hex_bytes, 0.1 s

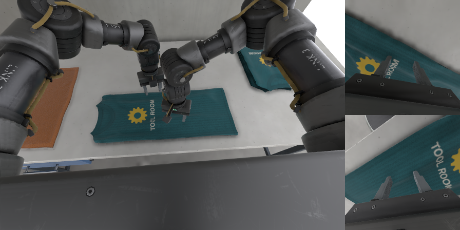R 18 574 293, 2 100 -2, -98 3 19, 58. L -97 574 445, -2 100 -3, 95 2 32, 59. Base. Camera 1442, 0 88 47, 100 0 0

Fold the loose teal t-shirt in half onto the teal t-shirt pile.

87486981A7F87ED7607567D88778157FA80789D72F800800800
